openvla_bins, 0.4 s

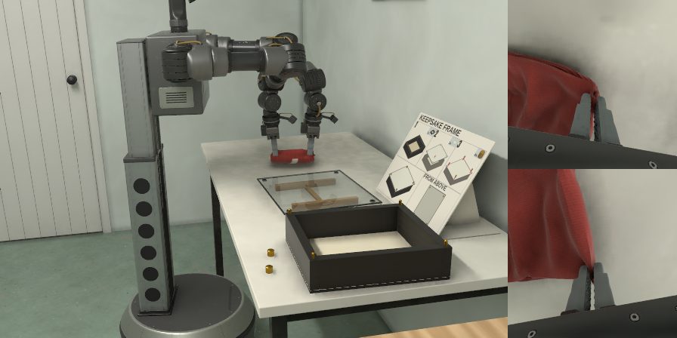R 84 -66 2156, 12 92 38, -2 38 -92, 6. L 221 -70 2153, -5 92 39, -2 39 -92, 7. Base. Camera 639, -4 -95 -29

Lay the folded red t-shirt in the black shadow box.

127 95 123 122 128 129 16 127 96 123 123 128 129 10 128 128 128
